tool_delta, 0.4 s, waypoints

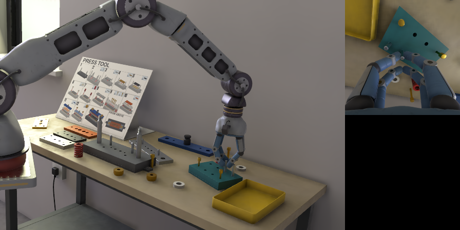R 209 451 1225, 0 100 0, -94 0 35, 3, tips 18 -10 147, 18 10 147, -18 6 145, -18 -6 145. Camera 1308, 2 25 97, 100 -8 0

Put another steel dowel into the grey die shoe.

R508505471500500500497t500507497i500490496m500495498r500505498
